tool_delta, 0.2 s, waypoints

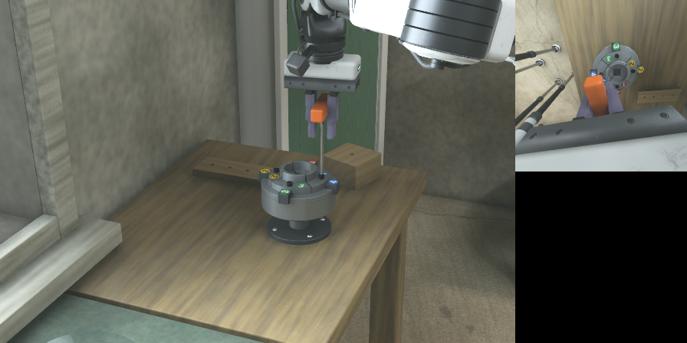R 88 498 1206, 0 100 0, -96 0 28, 19. Base. Camera 687, -1 43 90, 100 3 0

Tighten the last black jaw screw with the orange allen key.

R499500503500500586481 B500499500
